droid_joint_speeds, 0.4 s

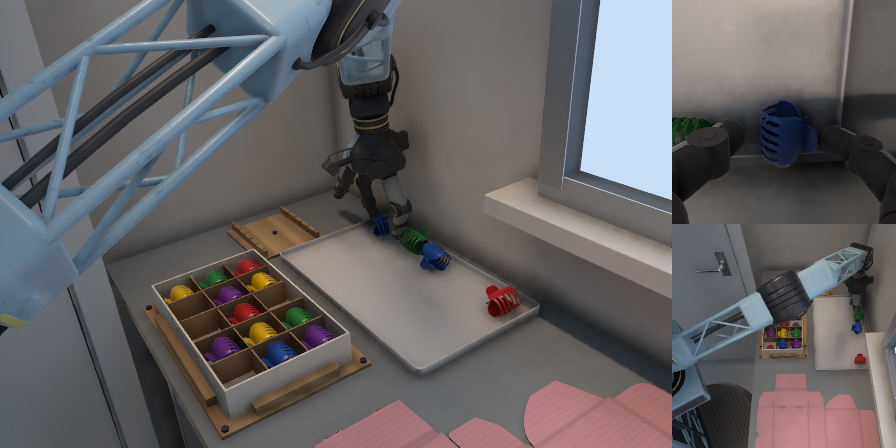R joints 20 64 43 69 -48 59 -26, 928 17 38, 10 -4 -99, 59 81 3, 59, tips 0 -43 176, 30 124 158, 0 40 178, -30 124 157. Torso joints 459. Base. Camera 47 -392 527, 77 45 -46, 47 -88 -8

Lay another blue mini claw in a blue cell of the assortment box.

[0.00, 0.00, 0.00, 0.00, 0.00, 0.00, 0.00, 0.71, 0.000, 0.013, 0.000, 0.000, 0.000, 0.000, 0.000, -0.014, 0.000, 0.000, 0.000, 0.000, 0.000, 0.000, 0.000, 0.000]
